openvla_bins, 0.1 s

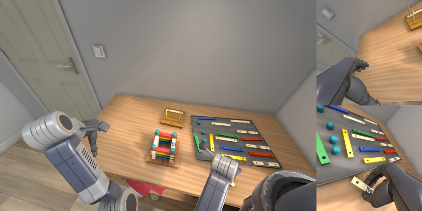R 301 313 582, 0 77 64, 84 -34 42, 13, tips 15 31 124, 23 59 125, 6 59 125, -10 40 62, -21 40 56. L -243 141 493, 0 77 64, 13 63 -77, 96, tips 15 12 123, 21 -106 124, 4 -106 125, -13 -107 122, -28 -104 102. Base. Camera 626, 0 -77 -64

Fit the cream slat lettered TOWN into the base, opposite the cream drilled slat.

128 127 127 128 128 128 0 128 128 128 128 128 128 128 128 128 128 128 128 128 128 128 128 128 128 128 128 128 255 128 128 128 128 128 128 128 128 128 128 128 128 128 128 128 128 128 128
